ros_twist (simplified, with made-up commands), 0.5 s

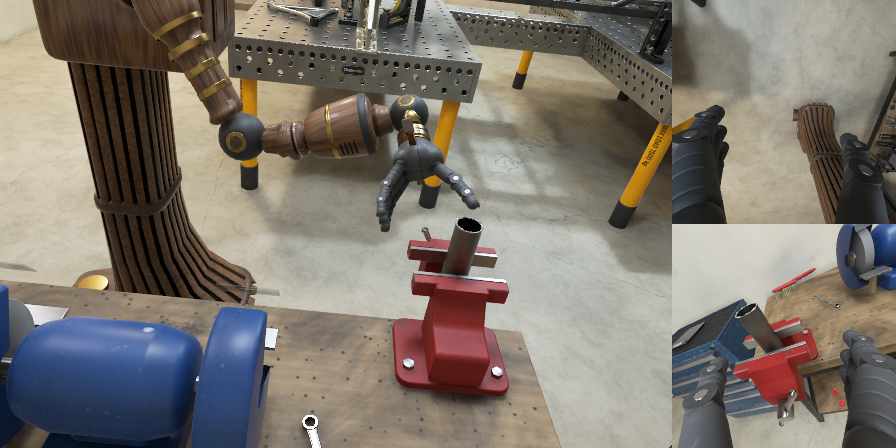R 613 -546 1063, 11 -94 -31, -94 0 -33, 126, tips 0 -75 145, 23 74 147, 0 73 146, -23 74 146. L 435 370 1201, 0 0 -100, 0 -100 0, 126, tips 0 76 145, 23 -74 147, 0 -74 147, -23 -74 147. Camera 450 -1236 1502, 2 81 -58, 99 4 9

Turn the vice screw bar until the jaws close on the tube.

right_twist: {linear: {x: -0.015, y: 0.080, z: -0.122}, angular: {x: 0.29, y: -0.50, z: -0.34}}
right_gripper: {position: 0.126}
right_thumb: {thumb_x: 0.000, thumb_y: 0.000, thumb_z: 0.000}
right_index: {index_x: 0.000, index_y: 0.000, index_z: 0.000}
right_middle: {middle_x: 0.000, middle_y: 0.000, middle_z: 0.000}
right_ring: {ring_x: 0.000, ring_y: 0.000, ring_z: 0.000}
left_twist: {linear: {x: 0.000, y: 0.000, z: 0.000}, angular: {x: 0.00, y: 0.00, z: 0.00}}
left_gripper: {position: 0.126}
left_thumb: {thumb_x: 0.000, thumb_y: 0.000, thumb_z: 0.000}
left_index: {index_x: 0.000, index_y: 0.000, index_z: 0.000}
left_middle: {middle_x: 0.000, middle_y: 0.000, middle_z: 0.000}
left_ring: {ring_x: 0.000, ring_y: 0.000, ring_z: 0.000}
